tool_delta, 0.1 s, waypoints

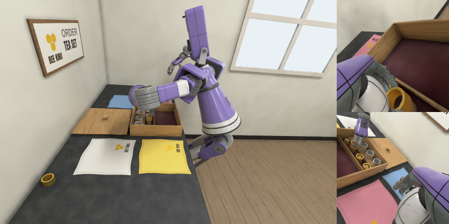R 99 366 1352, 0 100 0, -86 0 -51, 96, tips 15 -12 123, 21 106 124, 4 106 125, -13 107 122. L -80 568 936, 0 100 0, -37 0 -93, 37, tips 15 -20 124, 24 -73 125, 6 -73 125, -10 -42 56. Base. Camera 648, 5 49 87, 100 -10 0

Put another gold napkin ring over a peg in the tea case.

R500500500499499501500t500500500i500500500m500500500r500500500 L500501503500500499486t501484497i499509499m500508498r500500500 B500500500
